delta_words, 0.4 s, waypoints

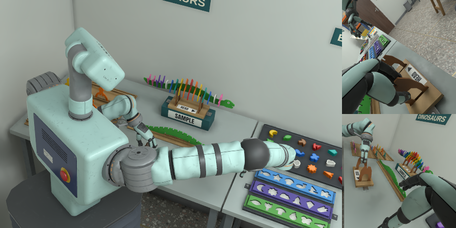R 321 1182 1135, -45 89 3, -29 -17 94, 81, tips 13 -10 103, 18 89 104, 3 90 105. L -10 1281 1286, 5 100 -2, -90 5 44, 18, tips 12 -24 105, 17 -54 106, 4 -55 106. Base. Camera 1354, 5 65 76, 100 -7 0

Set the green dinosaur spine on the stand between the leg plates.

R right 0 tipaway 0t500500500i500500500 L right 7 up 45 away 14 ccw 6 open 1t500500500i500501500m500500500 B500500500
